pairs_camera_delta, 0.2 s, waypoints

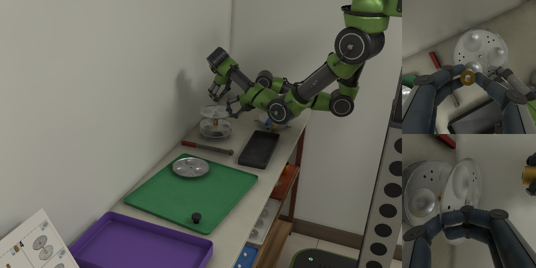R 105 -114 2073, -90 28 33, -41 -82 -41, 0, tips 0 -28 147, 12 -22 113, -12 -23 114. L 73 -165 1994, -24 69 68, 80 -25 54, 11, tips 0 15 145, 12 -14 147, -12 -13 146. Base. Camera 964, 2 -89 -45

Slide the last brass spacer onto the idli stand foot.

R: position x=-1 y=+22 z=+11 rotation rx=-0.6 ry=+1.1 rz=-2.2 thumb thumb_x=+0 thumb_y=+8 thumb_z=-2 index index_x=+0 index_y=-2 index_z=-1 middle middle_x=+0 middle_y=-4 middle_z=-3 | L: position x=+0 y=+0 z=+0 grip=-11 thumb thumb_x=+0 thumb_y=-10 thumb_z=-4 index index_x=+0 index_y=+7 index_z=-2 middle middle_x=+0 middle_y=+9 middle_z=-4 | base forward=+0 left=+0 turn_left=+0.0
